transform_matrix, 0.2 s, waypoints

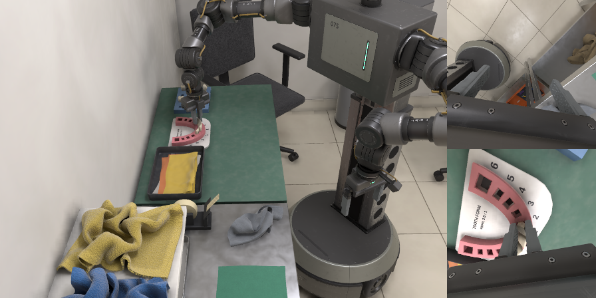R 458 -461 52, 0 0 -100, -100 -2 0, 14. L 379 328 148, 0 -1 -100, 99 -14 0, 108. Base. Camera 1190 850 1096, -42 -65 -63, -82 58 -5
right matrix: 0.021 -1.000 -0.005 0.458 -1.000 -0.021 -0.001 -0.461 0.001 0.005 -1.000 0.052; gripper: 0.014
left matrix: 0.143 0.990 -0.004 0.379 0.990 -0.143 -0.006 0.328 -0.007 -0.003 -1.000 0.148; gripper: 0.108
base: 0.000 0.000 0.000

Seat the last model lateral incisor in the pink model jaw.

right matrix: 0.022 -1.000 -0.005 0.457 -1.000 -0.022 -0.001 -0.461 0.001 0.005 -1.000 0.048; gripper: 0.000
